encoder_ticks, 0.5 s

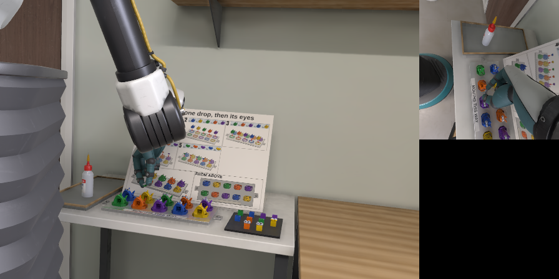R joints 6 23 98 36 -93 -22, 374 -317 80, -41 -6 -91, 79 47 -38, 5, tips 15 33 125, 16 61 125, 6 44 71, -10 41 63, -21 39 57. Torso joints 461. Base. Camera -623 -263 336, 97 -21 -13, -21 -98 6
2111,2307,3159,2462,992,1803,5,15,33,125,16,61,125,6,44,71,-10,41,63,-21,39,57,461,0,0,2048

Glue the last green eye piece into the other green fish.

2125,2257,3160,2553,1002,1438,0,15,36,124,16,58,124,6,44,71,-10,41,63,-21,39,58,461,0,0,2048
